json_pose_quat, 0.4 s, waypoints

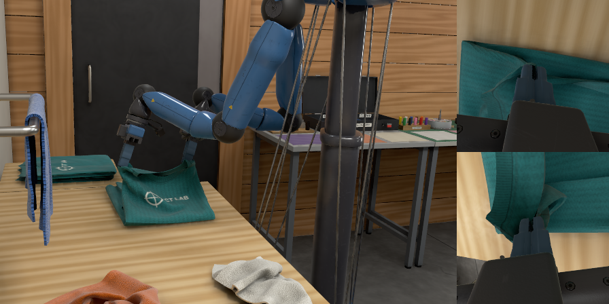R 368 -16 955, 14 46 -88, 51 -79 -34, 3. L 554 81 955, 23 28 -93, 45 -88 -15, 4. Base. Camera 50 1626 1384, 11 -97 -23, -99 -12 4
{"right": {"position": [0.368, -0.016, 0.955], "rotation": [0.213, -0.938, -0.242, -0.130], "gripper": 0.003}, "left": {"position": [0.554, 0.081, 0.955], "rotation": [0.111, -0.958, -0.220, -0.148], "gripper": 0.004}, "base": [0.000, 0.000, 0.000]}

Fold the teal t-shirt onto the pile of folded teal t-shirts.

{"right": {"position": [0.359, 0.030, 0.956], "rotation": [0.216, -0.937, -0.243, -0.130], "gripper": 0.001}, "left": {"position": [0.539, 0.137, 0.956], "rotation": [0.113, -0.957, -0.222, -0.148], "gripper": 0.003}, "base": [0.008, -0.028, -0.046]}
